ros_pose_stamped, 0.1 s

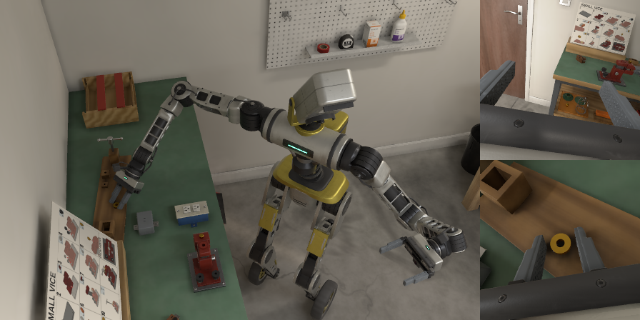R 481 -561 24, 76 -9 -65, -12 -99 0, 38. L 326 445 250, 82 -57 -7, -58 -81 -4, 110. Base. Camera 1241 494 1497, -59 -38 -71, -55 84 0
right_pose: {position: {x: 0.4806, y: -0.5609, z: 0.0235}, orientation: {x: 0.905, y: -0.056, z: 0.420, w: 0.024}}
right_gripper: {position: 0.0381}
left_pose: {position: {x: 0.3261, y: 0.4452, z: 0.2502}, orientation: {x: 0.692, y: -0.237, z: 0.655, w: 0.191}}
left_gripper: {position: 0.1100}
base: {forward: 0.0000, left: 0.0000, turn_left: 0.000}

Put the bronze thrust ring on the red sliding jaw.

right_gripper: {position: 0.0038}
left_pose: {position: {x: 0.3259, y: 0.4453, z: 0.2503}, orientation: {x: 0.692, y: -0.237, z: 0.655, w: 0.191}}
base: {forward: 0.0001, left: 0.0000, turn_left: 0.000}
